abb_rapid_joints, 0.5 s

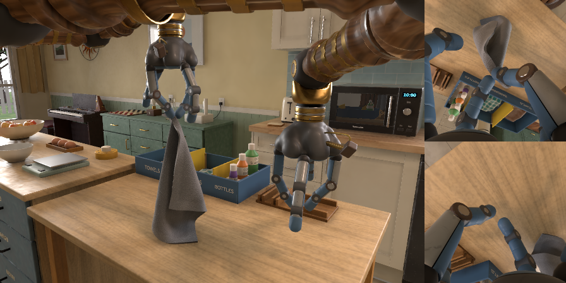R joints 80 90 -102 119 84 -80 -66, 541 -452 158, 0 0 -100, -27 96 0, 12, tips 0 -12 179, 138 0 162, 0 20 179, -139 0 161. L joints 11 94 -81 114 97 -96 92, 476 -128 334, 0 -1 -100, -98 21 0, 1, tips 0 5 176, 75 0 179, -1 -15 178, -139 0 161. Torso joints 413. Base. Camera -70 -678 437, 77 60 -23, 61 -79 0
T_ROB_R: MoveAbsJ [80.0,90.0,-101.8,118.8,84.2,-79.8,-66.5], vmax, fine, tool0;
T_ROB_R: g_MoveTo 12.3;
T_ROB_R: Set_thumb [0.0,-12.1,178.8];
T_ROB_R: Set_index [137.7,-0.1,161.8];
T_ROB_R: Set_middle [-0.1,19.9,179.1];
T_ROB_R: Set_ring [-139.3,-0.2,161.1];
T_ROB_L: MoveAbsJ [11.0,93.6,-80.9,113.7,96.7,-96.3,91.5], vmax, fine, tool0;
T_ROB_L: g_MoveTo 0.9;
T_ROB_L: Set_thumb [0.0,5.3,175.6];
T_ROB_L: Set_index [74.6,0.2,178.8];
T_ROB_L: Set_middle [-0.7,-15.1,177.5];
T_ROB_L: Set_ring [-139.0,-0.2,161.4];
Set_torso [413.0];
Set_base [0.0,0.0,0.0];

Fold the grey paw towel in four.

T_ROB_R: g_MoveTo 12.5;
T_ROB_R: Set_thumb [0.0,-12.2,178.8];
T_ROB_R: Set_index [138.2,-0.1,161.7];
T_ROB_R: Set_middle [-0.3,20.0,178.3];
T_ROB_R: Set_ring [-139.0,-0.2,161.6];
T_ROB_L: MoveAbsJ [17.5,90.8,-83.6,119.6,94.2,-94.9,90.0], vmax, fine, tool0;
T_ROB_L: g_MoveTo 0.0;
T_ROB_L: Set_thumb [0.0,-4.8,168.9];
T_ROB_L: Set_index [74.3,0.2,179.0];
T_ROB_L: Set_middle [0.2,-2.1,170.4];
T_ROB_L: Set_ring [-139.1,-0.2,161.4];
Set_base [0.0,0.1,0.0];
